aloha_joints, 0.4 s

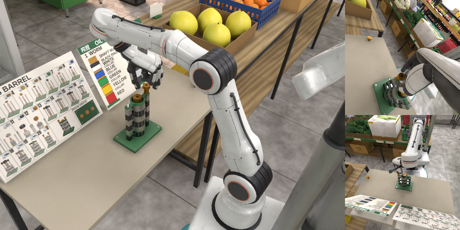R joints 14 24 73 -81 143 79, 527 -223 232, 0 0 -100, -88 -47 0, 26, tips 21 34 176, 21 100 178, 9 62 96, -14 59 85, -32 58 77. Torso joints 406. Base. Camera 73 635 959, 27 -69 -67, -91 -41 6
[0.242, 0.414, 1.278, -1.418, 2.487, 1.378, 0.19, 0.021, 0.034, 0.176, 0.021, 0.100, 0.178, 0.009, 0.062, 0.096, -0.014, 0.059, 0.085, -0.032, 0.058, 0.077, 0.406, 0.000, 0.000, 0.000]

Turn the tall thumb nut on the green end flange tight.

[0.260, 0.387, 1.268, -1.466, 2.511, 1.291, 0.19, 0.021, 0.033, 0.176, 0.021, 0.099, 0.178, 0.009, 0.062, 0.102, -0.013, 0.055, 0.091, -0.030, 0.056, 0.084, 0.406, 0.000, 0.000, 0.000]
